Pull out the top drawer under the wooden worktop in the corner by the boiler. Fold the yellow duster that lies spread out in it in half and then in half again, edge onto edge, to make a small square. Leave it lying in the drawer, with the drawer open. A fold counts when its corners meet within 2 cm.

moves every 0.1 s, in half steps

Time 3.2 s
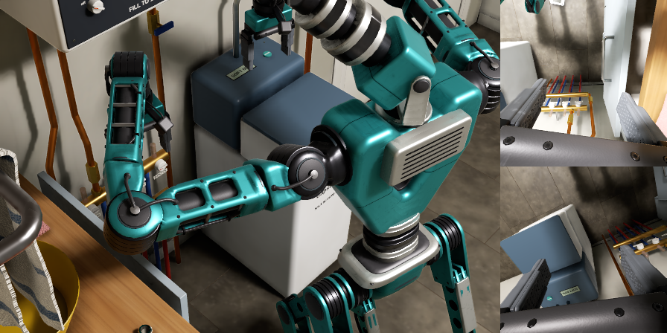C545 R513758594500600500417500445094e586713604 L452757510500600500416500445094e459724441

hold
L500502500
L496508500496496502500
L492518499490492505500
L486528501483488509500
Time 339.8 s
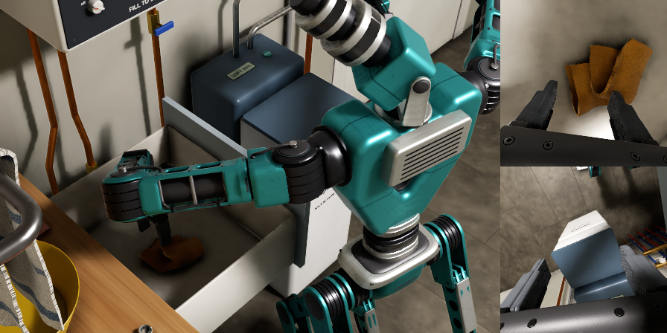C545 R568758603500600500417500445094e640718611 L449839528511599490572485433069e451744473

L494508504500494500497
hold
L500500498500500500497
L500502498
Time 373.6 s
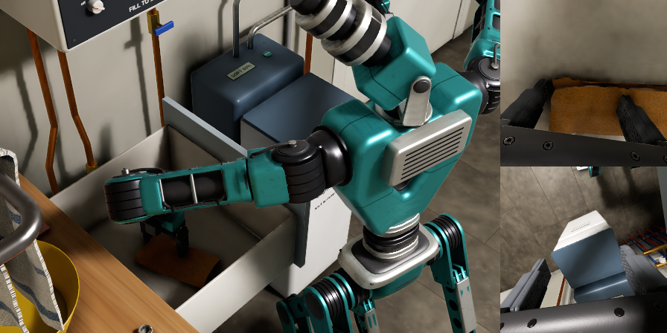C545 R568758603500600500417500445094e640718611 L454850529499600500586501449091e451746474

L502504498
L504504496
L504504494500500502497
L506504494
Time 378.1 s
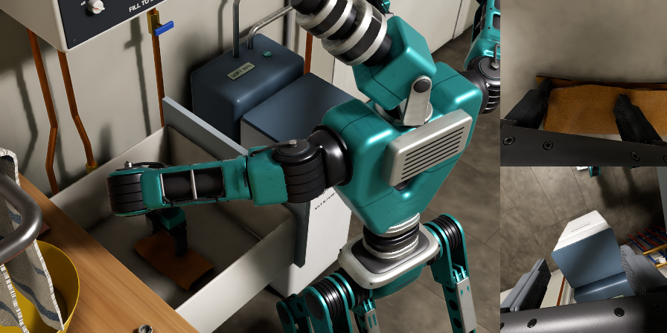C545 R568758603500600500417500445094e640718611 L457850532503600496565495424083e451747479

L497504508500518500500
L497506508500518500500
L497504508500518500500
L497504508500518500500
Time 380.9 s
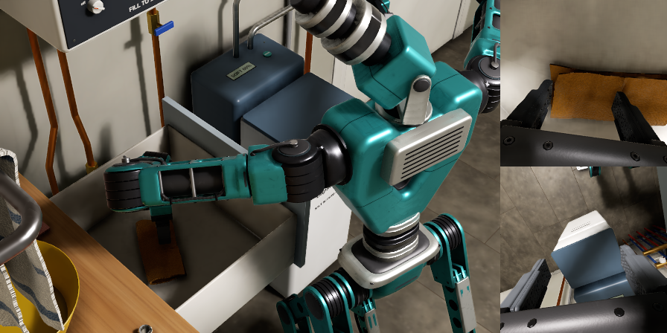C545 R568758603500600500417500445094e640718611 L452842538500600504518504402076e451743477

L470470498504492502500
L476478498504494502500
L488488501
hold
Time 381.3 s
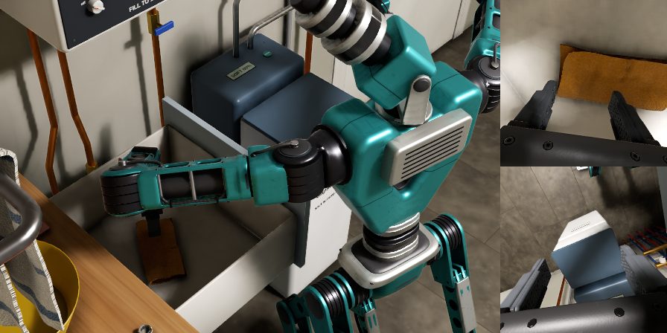C545 R568758603500600500417500445094e640718611 L447837538498600507522507403071e450740474

L500500500
hold
L500502500498498498497
L498508506496498498500
L493514512492498497500
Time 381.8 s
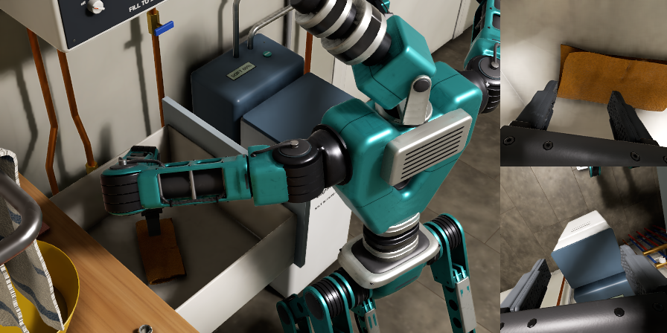C545 R568758603500600500417500445094e640718611 L446838538499600505523505403068e450741475

L491520515488498497494
L491526521484496497489
L491530521482496497500
L491530519486496497500
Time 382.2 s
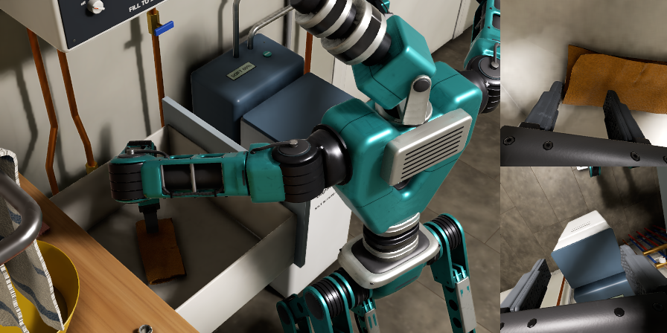C545 R568758603500600500417500445094e640718611 L444843543502600494526493404057e452745487

L493528512490498497500e511518545
L498526506494500500500
L500524504498500500500
L500522498500500500494
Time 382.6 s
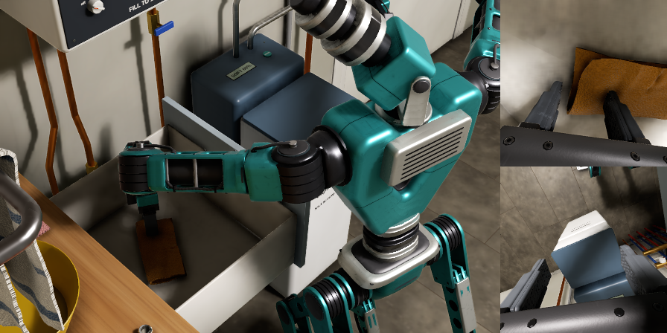C545 R568758603500600500417500445094e640718611 L444849544503599489527488404057e454749494

L500514496502500500500
L500506496504500502500
hold
hold
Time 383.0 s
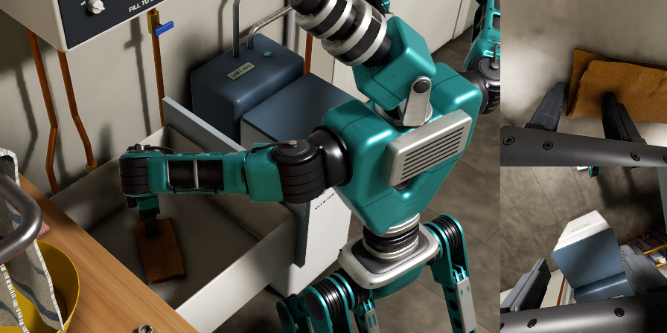C545 R568758603500600500417500445094e640718611 L444851544503599490527490404051e454750493

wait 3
L500504494500500500497
L501504492
L501504492504500500500
L503502492508500503497
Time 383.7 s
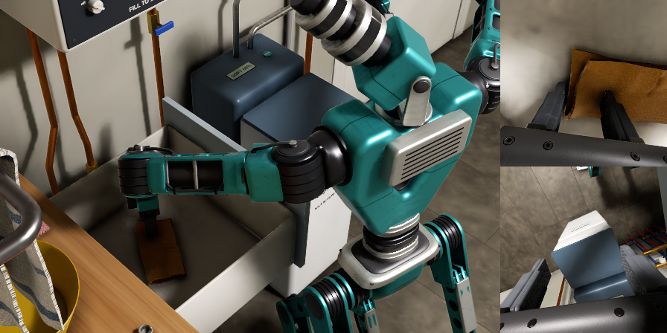C545 R568758603500600500417500445094e640718611 L444851543503600491527491404048e454750492

L503502492514500505497
L502502494518500505497
L502502494520500505497
L500502494520500505497
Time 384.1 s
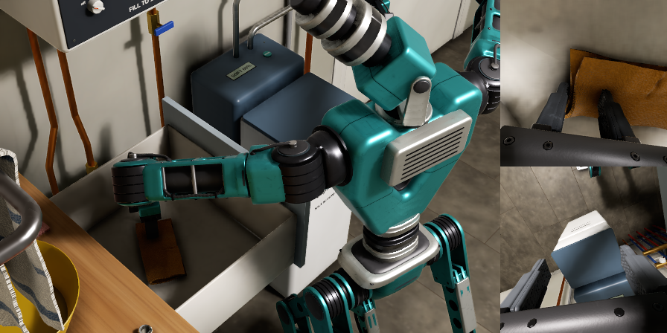C545 R568758603500600500417500445094e640718611 L444850542499600503527504404041e452748485

L501504492520500505497
L500504494520500505497
L500504494518500505497
L500506496514500503497
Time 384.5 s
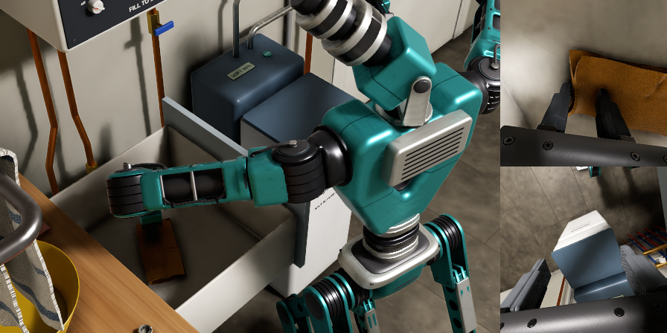C545 R568758603500600500417500445094e640718611 L444849542495598517527518405035e451747477

L500508496508500501497
L500508498502500500497
L500508498500500502497
L500508500
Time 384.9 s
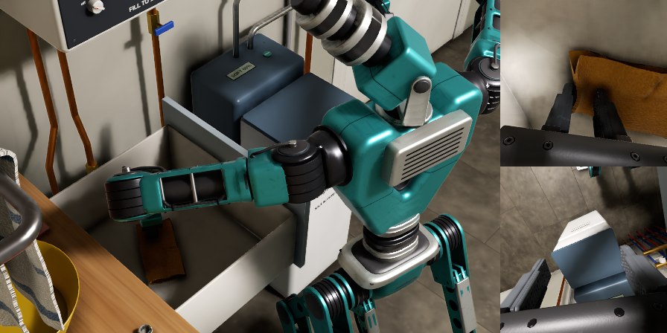C545 R568758603500600500417500445094e640718611 L444849541495598520527521406030e451746475

L500508500502500500500
hold
hold
L500506498504500500497
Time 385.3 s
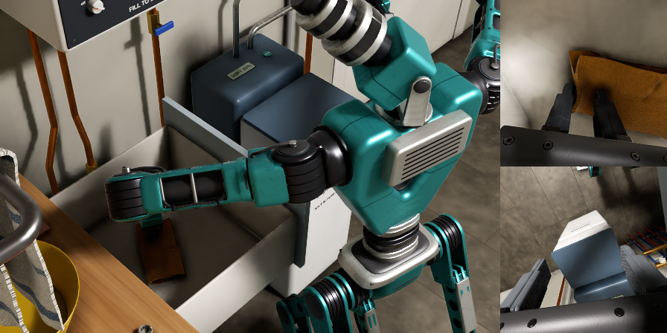C545 R568758603500600500417500445094e640718611 L444849541495598520527521406030e451747475

L500506498510500503500
L500506496512500505497
L500506496514500505500
L500506496514500503497e501498484
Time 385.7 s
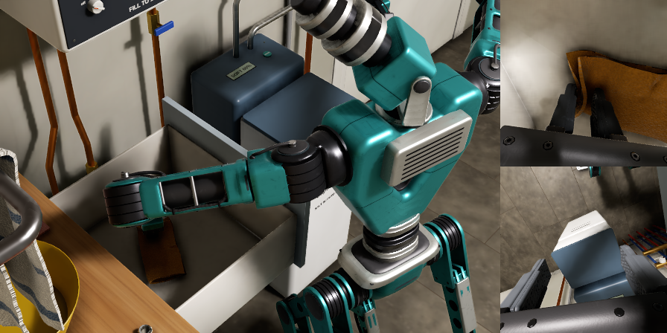C545 R568758603500600500417500445094e640718611 L444849541492596527526528408024e451746471

L500506494510500503500
L503506492504500502497
L503506490500500500500
L503504490500500500497
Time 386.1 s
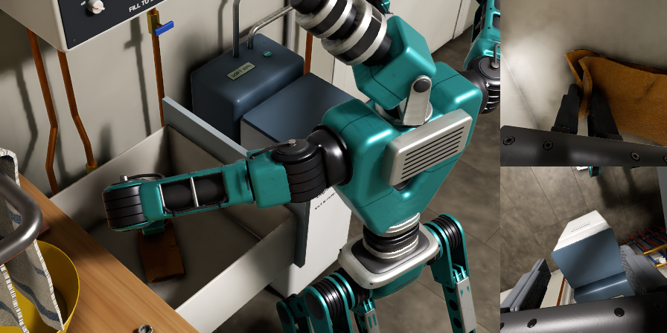C545 R568758603500600500417500445094e640718611 L445849540491594532526533409017e452746469

L503504490
L502504494500500500497
hold
L500502498500500500497
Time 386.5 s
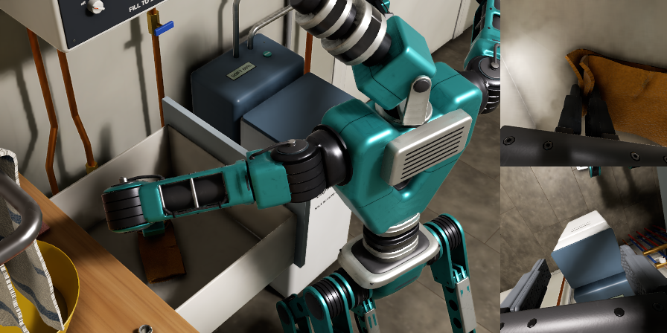C545 R568758603500600500417500445094e640718611 L445849539491594533526534409012e452746468

hold
L500504496498500500497
hold
L500502498
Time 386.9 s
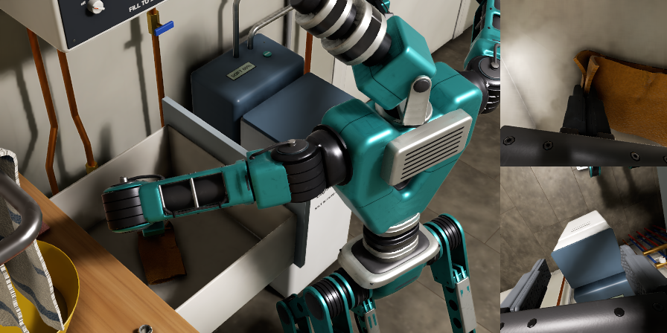C545 R568758603500600500417500445094e640718611 L445849539491594532525533409005e452746468

hold
hold
L502494494500500498507
L503484490
L503476490500500500500
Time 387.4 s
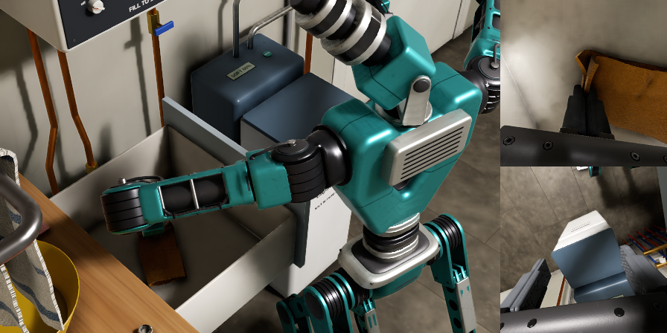C545 R568758603500600500417500445094e640718611 L445846537492594532526533409006e452745466

L503470490
L503470488
L505470486502500500500
L505470484504500500500
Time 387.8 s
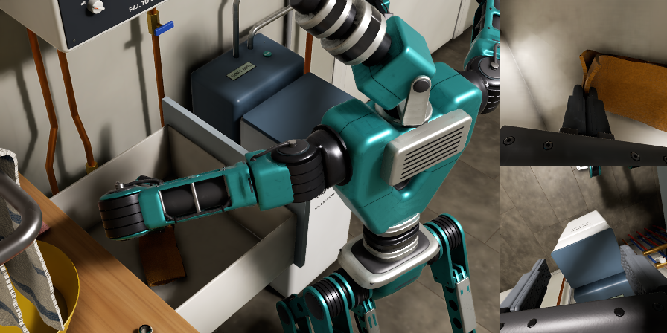C545 R568758603500600500417500445094e640718611 L446839534491594533526534410006e452741461

L505468480506500502500
L505468478506500502500
L505468478506500502500
L505472482506500500500
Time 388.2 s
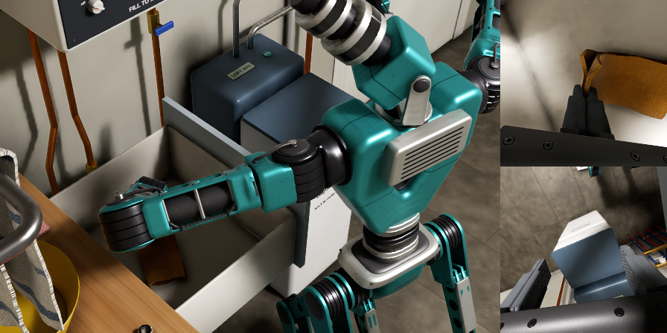C545 R568758603500600500417500445094e640718611 L447832530489592537525539411006e454738451

L505478486506500500500
L503488492
hold
hold
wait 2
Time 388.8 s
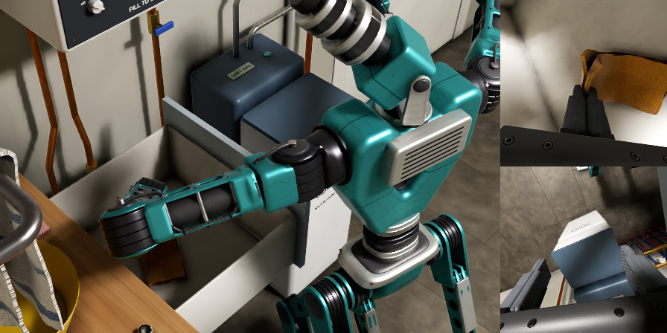C545 R568758603500600500417500445094e640718611 L448830528489592539525540412006e455736447

L503500492502500500500
L505500482504500500500
L506500474506500502500
L508500472506500502500
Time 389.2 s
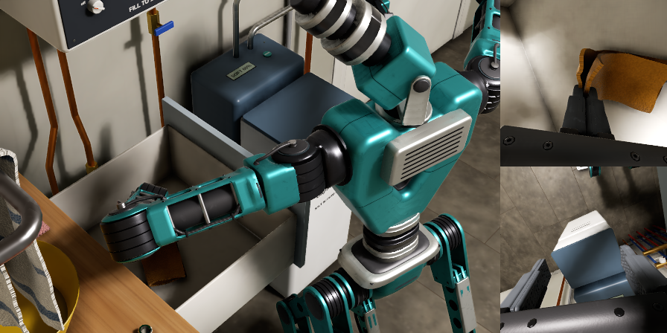C545 R568758603500600500417500445094e640718611 L449830525489590541525543413006e457735444

L508500472504500500500
L508502472504500500500
L508506472504500502500
L506512474504500502500
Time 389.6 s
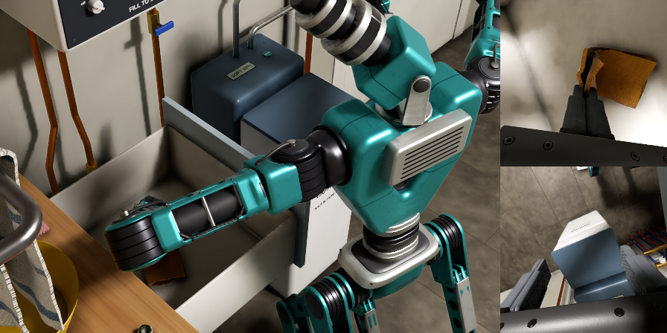C545 R568758603500600500417500445094e640718611 L451831519488589544524545414006e460734439

L505516480
L505518480
L505518480
L503518484
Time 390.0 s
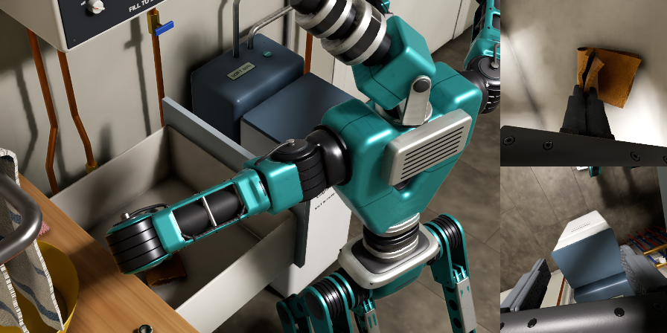C545 R568758603500600500417500445094e640718611 L452834515487589545524546415006e460734437

L503518486
L505516488
hold
L500502498
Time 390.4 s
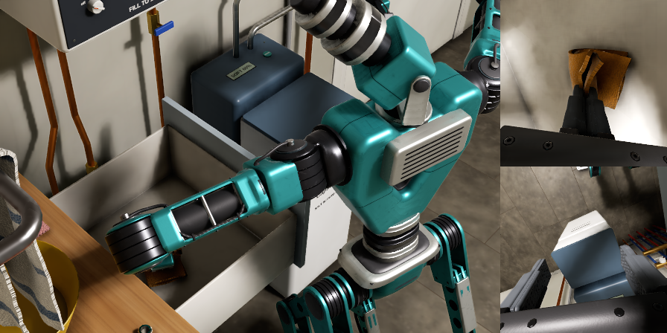C545 R568758603500600500417500445094e640718611 L453837512487589545524546415006e460734438

hold
hold
L500504496502500500500
L501510492504500500500
L503512490504500500500
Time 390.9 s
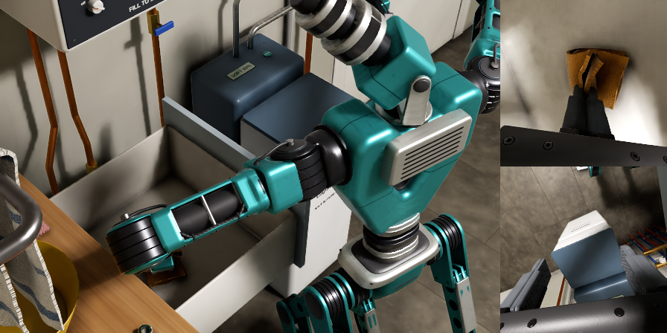C545 R568758603500600500417500445094e640718611 L453839511487588546524547415006e460734438

L503510490504500500500
L503512488504500502500
L503512488504500502500
L503512490504500500500
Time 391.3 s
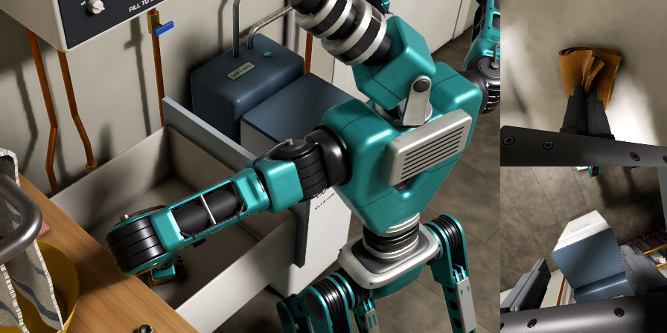C545 R568758603500600500417500445094e640718611 L453841509487587548523550416006e460735438

L503510492
L502506496502500500500
hold
hold
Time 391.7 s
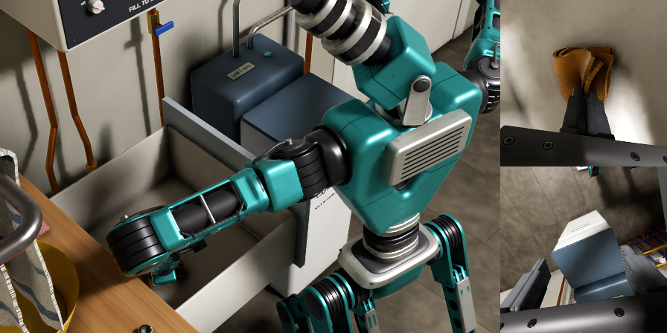C545 R568758603500600500417500445094e640718611 L454842507486586550524551418006e460735438

hold
L502504500498500500500
L504508500496500500500
L506510500496500498500
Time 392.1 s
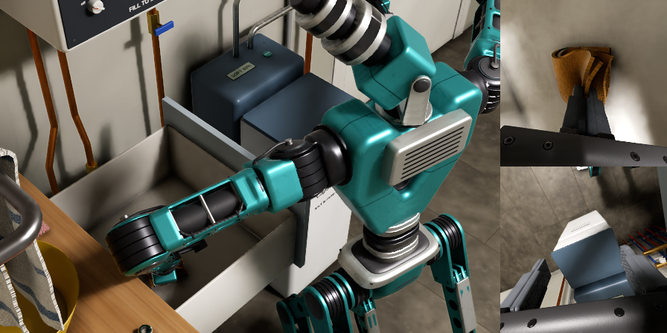C545 R568758603500600500417500445094e640718611 L454843507486586548524550417006e460735438

L506512500496500498500
L504510498496500498500
L502506498
hold
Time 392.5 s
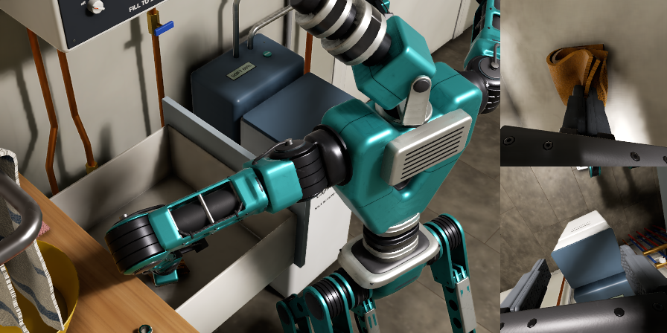C545 R568758603500600500417500445094e640718611 L455844507487587547524549416006e459736439

hold
L500500500
L500496500498500500500
L502492498496500498500
